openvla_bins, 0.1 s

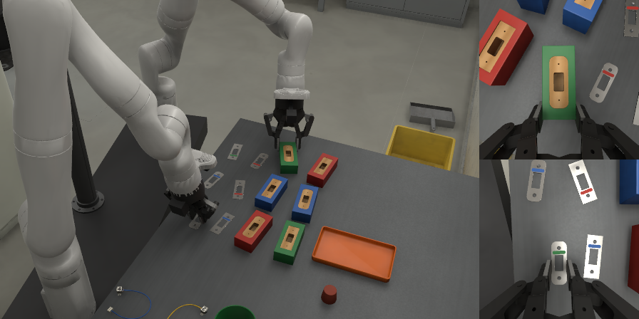R -100 126 1223, 12 57 81, 90 29 -34, 23. L 131 -46 1428, -1 93 36, -100 -2 1, 44. Camera 905, 1 -77 -64

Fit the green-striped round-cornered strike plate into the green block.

129 124 125 128 128 128 61 128 125 125 128 128 128 104
